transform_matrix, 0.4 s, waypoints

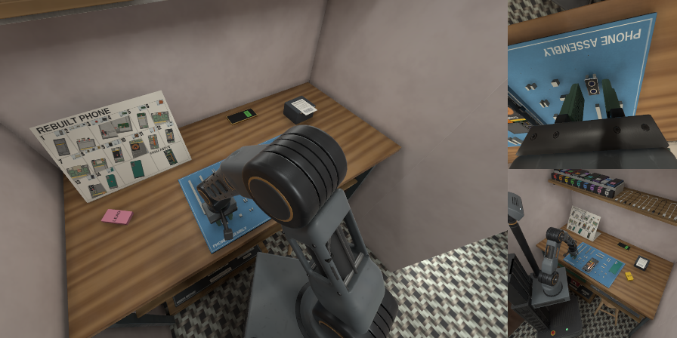R 280 332 42, 0 0 -100, -65 76 0, 32. Base. Head 10 53. Camera 13 179 696, 60 10 -80, 17 -99 0
matrix: -0.757 -0.653 0.000 0.280 -0.653 0.757 -0.003 0.332 0.002 -0.002 -1.000 0.042; gripper: 0.032
base: 0.000 0.000 0.000
head: 0.168 0.920

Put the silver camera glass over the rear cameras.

matrix: -0.757 -0.653 0.002 0.279 -0.653 0.757 -0.003 0.333 0.001 -0.003 -1.000 0.031
